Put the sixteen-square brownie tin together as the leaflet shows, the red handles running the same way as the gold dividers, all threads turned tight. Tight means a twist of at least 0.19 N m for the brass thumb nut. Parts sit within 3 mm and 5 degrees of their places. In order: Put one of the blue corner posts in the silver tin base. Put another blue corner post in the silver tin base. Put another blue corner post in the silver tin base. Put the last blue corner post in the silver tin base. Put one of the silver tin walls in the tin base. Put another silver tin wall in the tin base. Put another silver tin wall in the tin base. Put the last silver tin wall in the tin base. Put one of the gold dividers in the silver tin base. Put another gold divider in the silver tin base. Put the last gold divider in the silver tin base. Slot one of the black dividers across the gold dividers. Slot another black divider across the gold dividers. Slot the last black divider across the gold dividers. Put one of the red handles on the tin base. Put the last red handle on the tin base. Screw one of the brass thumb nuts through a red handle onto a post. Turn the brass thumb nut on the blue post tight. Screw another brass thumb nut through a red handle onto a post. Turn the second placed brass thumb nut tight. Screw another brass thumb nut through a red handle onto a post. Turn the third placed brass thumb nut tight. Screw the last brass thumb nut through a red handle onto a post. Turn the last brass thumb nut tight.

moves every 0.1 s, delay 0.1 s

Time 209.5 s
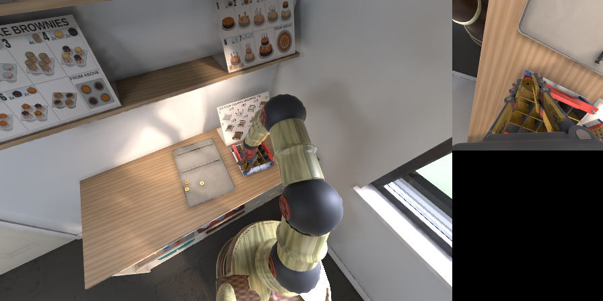C556 R531737376500600500439501579023e536574327

R500498499500561500500
R500498499500561500500
R500498499500561500500
R500498499500561500500
R500498499500561500500
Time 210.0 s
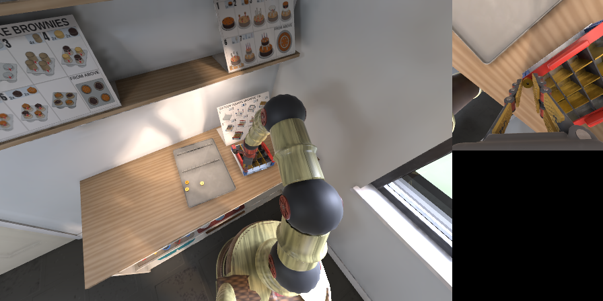C556 R531737377500600499543501590023e537574327

R500498499500561500500
R500498499500557500510
R501498499500536500508
R501497499500514500500
hold
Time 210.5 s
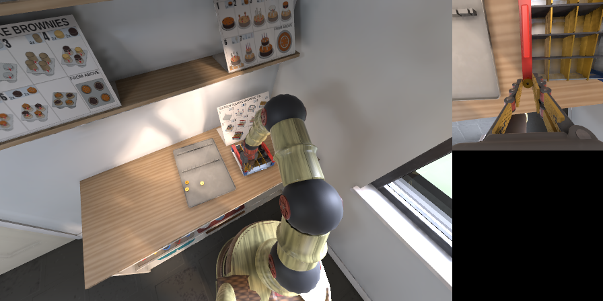C556 R531737377499600500594501535023e537574327

hold
hold
R501499499500496500500
R501499499500475500500
R501499499500453500500
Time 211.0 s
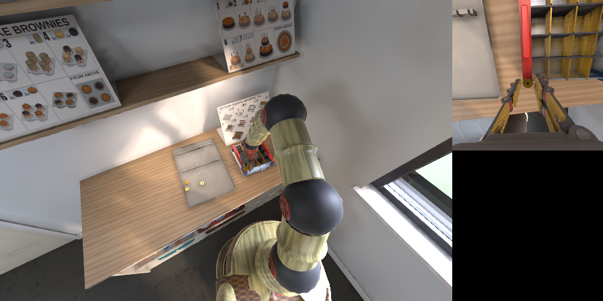C556 R531737377500600499588501547031e537574328

R501499499500442500500
R501498499500440500500
R501498499500439501500
R501498499500439501500
R501499499500439501500
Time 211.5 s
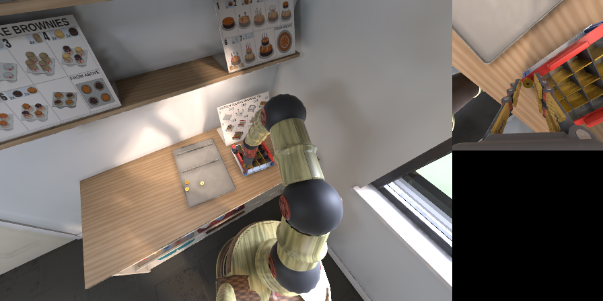C556 R531737377500600499500501600031e537574328

R501499499500439500500
R501498499500439500500
R501498499500440500500
R501498499500440501500
R501499499500439501500
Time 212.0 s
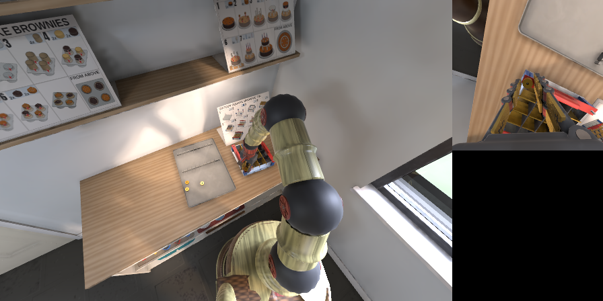C556 R531737377500600499411500546031e537574327

R501499499500439501500
R501499499500439500500
R501498499500439500500
R501498499500439500500
R501498499500440501500
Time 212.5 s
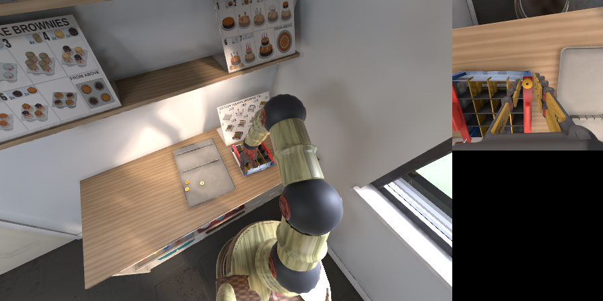C556 R531737377500600499419500441031e537574328

R501498499500440501500
R501498500501439501500
R501499500501439501500
R501499499500439500500
R501499498500439500500
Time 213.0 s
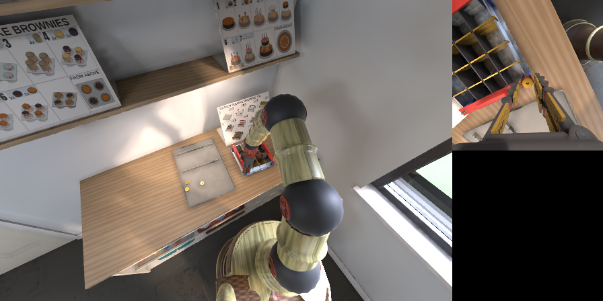C556 R531737377500600499515500401031e537574328

R501498499500439500500
R501498499500440501500
R501498499500440501500
R501498499501443501487
R501498499501463500500
